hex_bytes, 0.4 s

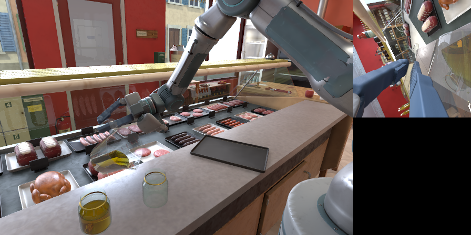R -227 250 601, -85 30 -43, 47 80 -38, 9. Camera 473, 1 33 94, 100 -2 0

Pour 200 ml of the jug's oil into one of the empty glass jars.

85C8B55F883E8097BEFFF
